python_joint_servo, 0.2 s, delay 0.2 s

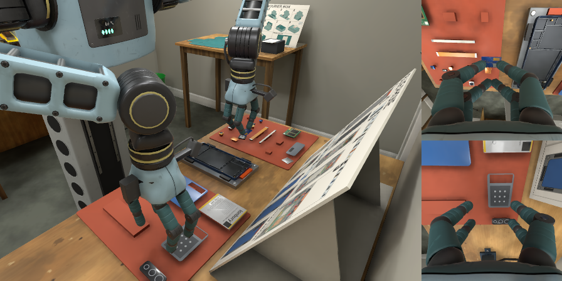R joints 97 65 -118 116 -97 69 -115, 410 -268 63, 0 1 -100, 97 -23 0, 61, tips 19 -39 131, 19 39 131, -19 39 131, -19 -39 131. L joints 103 29 -122 111 -87 67 -23, 393 103 70, -4 7 -100, -20 -98 -7, 16, tips 19 15 131, 19 -17 131, -19 -6 130, -19 6 130. Torso joints 683. Base. Camera 625 -497 405, -41 76 -51, 88 47 -2
right.servo_j([1.690, 1.133, -2.053, 2.024, -1.690, 1.209, -2.011])
right.gripper.move(0.061)
right.move_thumb(0.019, -0.039, 0.131)
right.move_index(0.019, 0.039, 0.131)
right.move_middle(-0.019, 0.039, 0.131)
right.move_ring(-0.019, -0.039, 0.131)
left.servo_j([1.794, 0.499, -2.128, 1.939, -1.517, 1.164, -0.402])
left.gripper.move(0.016)
left.move_thumb(0.019, 0.015, 0.131)
left.move_index(0.019, -0.017, 0.131)
left.move_middle(-0.019, -0.006, 0.130)
left.move_ring(-0.019, 0.006, 0.130)
torso.move(0.683)
base.move(0.000, 0.000, 0.000)

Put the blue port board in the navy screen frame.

right.servo_j([1.692, 1.135, -2.051, 2.026, -1.689, 1.211, -2.011])
right.gripper.move(0.062)
right.move_index(0.019, 0.039, 0.132)
left.servo_j([1.766, 0.215, -2.089, 2.075, -1.595, 1.185, 0.034])
left.gripper.move(0.001)
left.move_thumb(0.019, 0.011, 0.129)
left.move_index(0.019, -0.011, 0.129)
left.move_middle(-0.019, -0.002, 0.128)
left.move_ring(-0.019, 0.002, 0.128)
torso.move(0.681)
